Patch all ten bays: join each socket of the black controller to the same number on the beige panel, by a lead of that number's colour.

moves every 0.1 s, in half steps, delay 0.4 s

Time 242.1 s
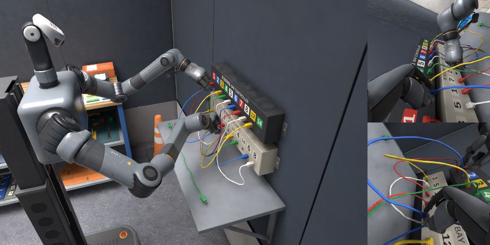C532 R536681515558580516506476597002t514533623i525558625m506545564r486543556e465650407 L526641550559580512447528580001t514465623i525441625m506455563r486457556e411653569

R520502501 L516500505
R514500503 L512500505
R510500502 L508500504
R506500500 L504500504
R504500496 L502498506
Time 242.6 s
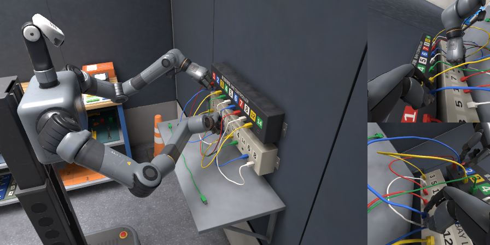C532 R540681516555581520509470595002t514533623i525558625m506545564r486543556e465650407 L528640551558580515441529575001t514465623i525441625m506455563r486457556e413653568

R502500498 L502498502
R500500506 L504500492
R502500510
R504500504 L504502500
R504500498 L502500504
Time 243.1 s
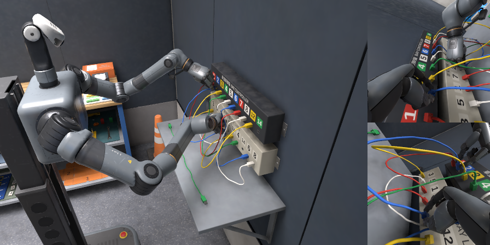C532 R542681516555581521509469595002t514533623i525558625m506545564r486543556e466649409 L531640552558580515440529574001t514465623i525441625m506455563r486457556e414652568

L502500502
hold
hold
hold
hold
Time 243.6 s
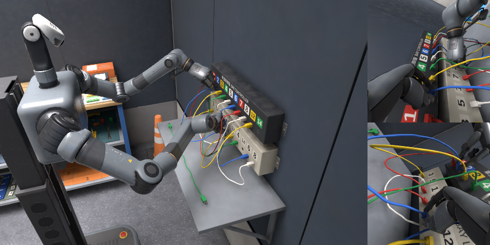C532 R543681517555581521509469595002t514533623i525558625m506545564r486543556e466649410 L531640552558580515440529574001t514465623i525441625m506455563r486457556e414652568

hold
hold
hold
hold
R508502500t504519494i498480492 L508502504t505479492i498521490
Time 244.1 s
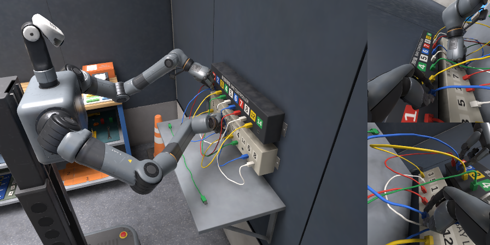C532 R543681517555581521509469595002t514533623i525558625m506545564r486543556e466649409 L531640552558580515440529574001t514465623i525441625m506455563r486457556e414652568

R516504503t504520493i498479491 L514502507t505478492i498522490
R518504503t505521493 L516504507t505477492i498522490
R520506503 L518506507
R522508503 L522508507
R522508503 L524510507
L518508507
hold
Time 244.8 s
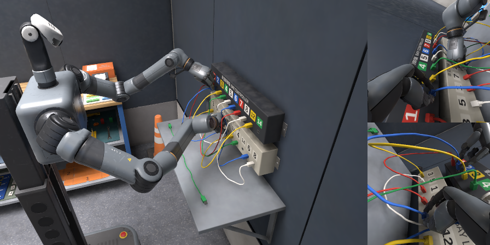C532 R543681517555581521509469595002t514533623i524557625m506545564r486543556e467648411 L532640552558580515440529575001t513465623i525442625m506455563r486457556e415651568

R520508503 Lt507477491
hold
R518508501
hold
Lt506482494i499515494
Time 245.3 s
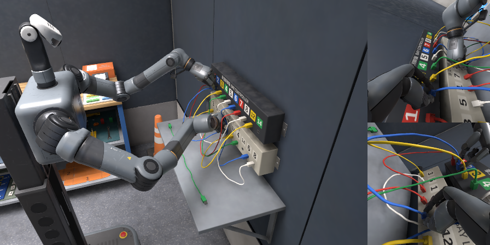C532 R544681517555581521509469595002t514533623i524557624m506545564r486543556e467647412 L533640553558580515440529575001t513466623i524442625m506455563r486457556e416650567

R512506501t505515495i499487494m500500502r500499502 L512508505t502494498i500505498
R506504498t504503499i500500499m500499507r500499505 L506506502t500501500i500499500
R502502498t503494501i501509501m500500508r500498509 L500504500t500501500i500499500
R494502496t503493501i501510501m500500506r500499508 L492502498500500502500t500501500i500498500
R484502497492496506500t502493501i501509500m500500505 L486502495502506510500t500502500i500498500
R478504497484492509500t501497500i501503500r500500502 L482502493503512518500t501505500i501495500m500500502r500501502
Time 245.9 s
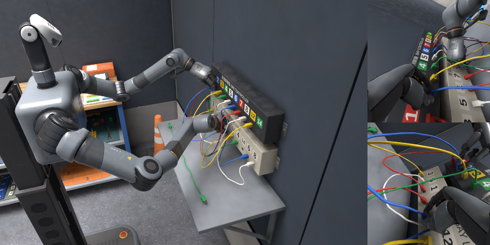C532 R544681517555581521509469595002t513533623i524557624m506545564r486542557e467648411 L533640552558580515440529575001t513467623i524442625m506455563r486457556e416650567

R482502497484492509500 L486500493503512516500t503506500i501494500m500501506r500502506
R486504497488494507500i500499500 L492502496503510512500t503504500m500500506r500503506
Ri500499500 L496502498502506508500m500500506r500502506
R498500500 Lt501500500m500500506r500501505
R500500500498500500500 Lt501500500
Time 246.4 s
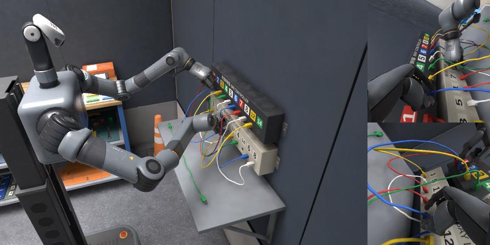C532 R542682516552584517507475597014t517525624i525568625m506544574r487541566e469645410 L531641552553584514442524577007t513470623i525438625m506455564r486457556e416649569

L500498500r500500502
Lm500500501r500500501
Lm500500501
hold
Rt499504500i499495500 Lt500495500i499504500
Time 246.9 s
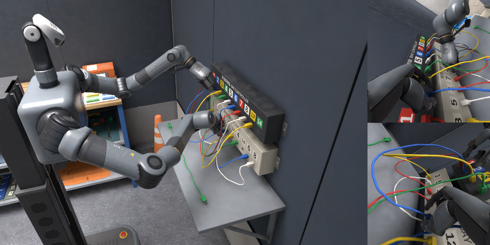C532 R540683516549586514506481598013t517526623i525567625m506544575r487540566e470643410 L529642551548587513444519580013t516474623i525433625m506456573r487460565e418647570

L500500500
R500498500t500504500i500494500 L502500502i499505500
Rt500504500i499494500 Lt500496500i499505500
Rt500504500i499494500 Lt500496500i499505500
Rt500504500i499494500 Lt500496500i499505500
R502498500t500504500i499494500 L500498500t500496500i499505500
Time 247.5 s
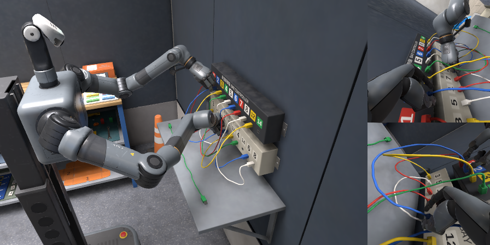C532 R540683516549586513506482598008t517529623i525562625m506544575r487540566e470642410 L529642551548587513444519580007t517470623i525437625m506456575r487460566e418647569

R504496500t500504500i499494499 L504496500t500496500i499505500
R510498502t500504500i500497499 L512496503t500496500i499506500
R520500505t500504499i499493498 L518500505t501498499i500503499
R526502505t501509497i499489496m500500498r500500498 L526502509t501492497i500506497m500500498r500500499
R534504508t502515495i499485494m500500497r500500497 L533506512t500487495i499510494m500500497r500500497
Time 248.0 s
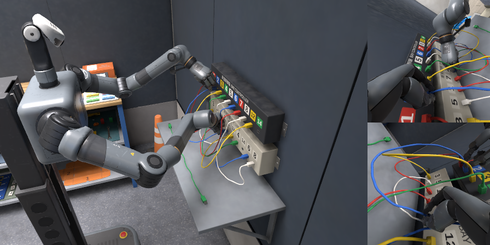C532 R540682516549586513506482598000t517534624i524555626m506544575r487540566e470642410 L530641551548587513444519580000t517465624i524444625m506456575r487460566e418646569

R540508508i499486494m500500497e509484518 L537508514t501484495
R542508506m500500497r500500497 L539512516i499510495m500500497r500500497
R544510504t501517495m500500497r500500497 L541514518m500500497r500500497
R540510504m500500497 L541514518m500500497r500500497
R540512502m500500497r500500497 L543516518
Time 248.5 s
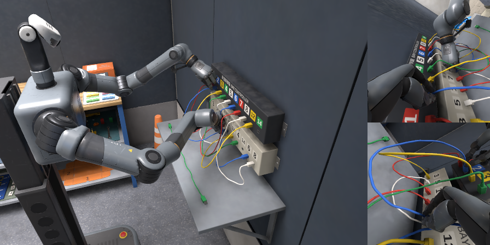C532 R541682517549586514505481598000t517532624i524548624m506544572r487541564e471641413 L531640551548587512444519581000t517466624i524449624m506456572r487460564e421644568

R540514502 L543520518m500500497r500500497
Rm500500497r500501497
R540512502500502500500 L543518518
R528510497m500500497r500501498 L531516513m500500497r500499499
R504506492 L508512508
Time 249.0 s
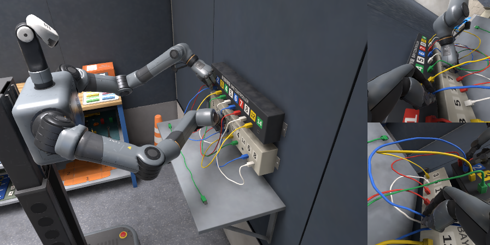C532 R542682518549586514505481598000t517532624i524548624m506544568r487541560e472639415 L531640551548587512444519581000t517466624i524449624m506456569r487460560e422643568

R494504490 L498512504
R496504492 L500508502m500499499r500499499
R498502496 L502502502
hold
Rt503510497i499486495m500501499r500501499 Lr500499499
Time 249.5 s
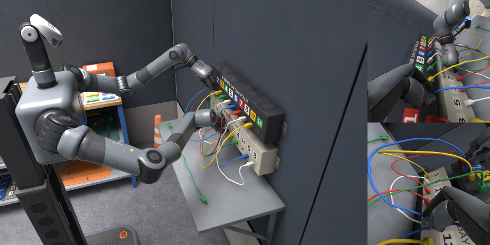C532 R542682517549586514506481598000t516534624i524550625m506544564r487542557e472640413 L531640551548587512444519581000t517465624i524449624m506456564r487459558e421644569

R502506500t502504499i499491497m500501501r500501501 L504502504
Rm500500503r500500502
R508508500t502503499r500499503 L510504504t501488496i499510496
R516510501 L518504505
R524510503t502504499m500500502r500499502 L526506509t502486496i499512495
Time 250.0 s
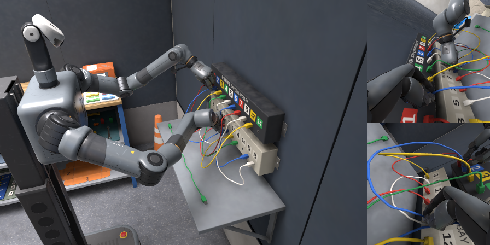C532 R541681517549586514506481598000t516541622i524550625m506545563r486542556e471641411 L531641551548587513444520580000t517464623i524448624m506455564r486458557e419645569

R532512503 L533508512
R534514504 L533510514
Rt501506499i499494498r500500501 L531514513
L531514513
Rt501508498i500493497
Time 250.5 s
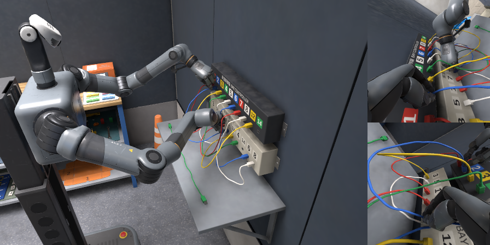C532 R542681517549586514506481598000t516538623i523547624m506544567r487541560e471640413 L531640551548587512444520581000t517464624i524448624m506455564r486457556e420644569

Ri500496498r500500499
hold
R534518502 L537516516
R540518504r500500501 L543516516
R542522506t501509498 L543520518
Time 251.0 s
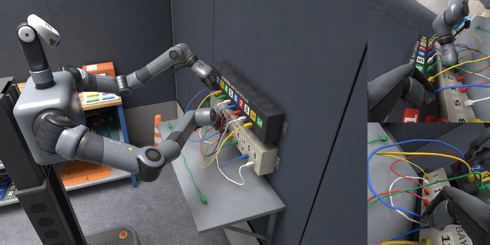C532 R542681518549586514506481598000t517537623i523545623m506544568r487541561e472639414 L531640551548587512444519581000t517464624i524449624m506455564r486457556e421643568

R542526504 L537522518
hold
R542524502 L537518516
hold
Rm500500501
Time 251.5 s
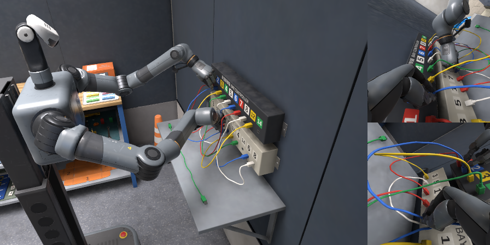C532 R542680518549586514506481598000t517535624i523543622m506544568r487541561e472639415 L532640551548587512444519581000t518465624i524449624m506455564r486457556e422643568

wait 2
R530522497 L526516511
R518520495 L514514509
R506518492 L502514504
R496516490 L492510500
R496512492
L496508500t502491497i500508497r500500501
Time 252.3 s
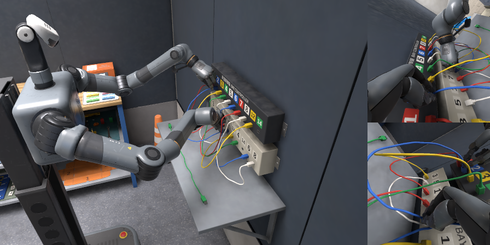C532 R542680518549586514506481598000t517535624i523544622m506544569r487541561e472640415 L532640552549587513444520581000t517465624i524449624m506455564r486457556e422643568

Lt502494498i500506498m500501502r500501502
hold
R502500500500500500500 L502500500500500500500m500501504r500501503 B500500500
Lt502495499
Lr500500502
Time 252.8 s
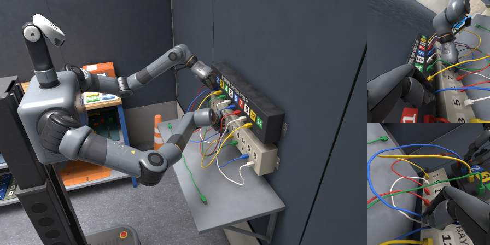C532 R541681517549586514506481598000t515537624i523546623m506544569r487541561e471641411 L531641551549586513444520580000t515462623i524448624m506455564r486457556e419646569

Lm500500501
R500500500 L500500500
hold
L502502500
Lr500500501
hold
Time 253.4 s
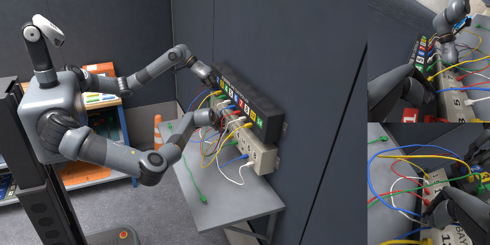C532 R541681517549586514506481598000t515537624i523545623m506544569r487541561e471641411 L531640551549586513444520580000t516461623i524449624m506456568r487458560e419646569

Rt502507498i500498499 Lt501498499i500502499m500500501
Rt502500499i501507502m500499503r500499503 Lt501505500i501494500m500500504r500501503
Rt502493500i502519503m500500505r500499505 Lt500511501i501487501m500500506r500501505
Rt502491500i502520502m500500505 Lt500513501i501485501m500500505r500501505
Rr500500503 Lt500512501m500500503
R500500500t500496500 Lt500505500
Ri500502500 Li500499500
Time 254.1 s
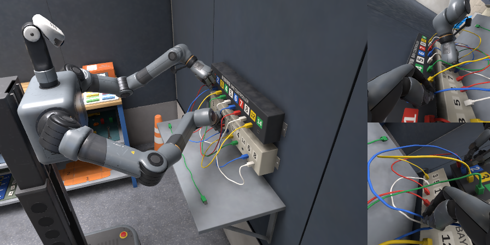C532 R541681517549586514506481598000t515536624i523547624m506544571r487540563e471641411 L531640551549586513444520580000t517461622i524448624m506456571r487459563e419645569

Lt500499500
R482500495500500496500 L482498495502500498500
R455502486503500488500 L457496488502500492500
R425502474505502478500 L427494483505496484500
R399496469507508468500 L405494476507490476500
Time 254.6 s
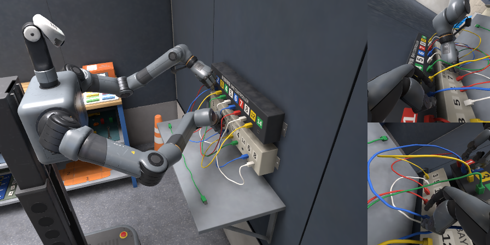C532 R541681517549586514506481598011t517528624i525565625m506544575r487540567e471641411 L531641551549586513444520580011t517473623i525435625m506456575r487460567e419645569

R387494471507518468500 L401504479509482476500
R387496473505532478500 L410524492507470484500e409564486
R391498473502542490500 L426542507502460494500e421560472
R393498473502546500500 L437550515500454500500e433550467
R398500463502548506500 L443552519500452504500e444542465
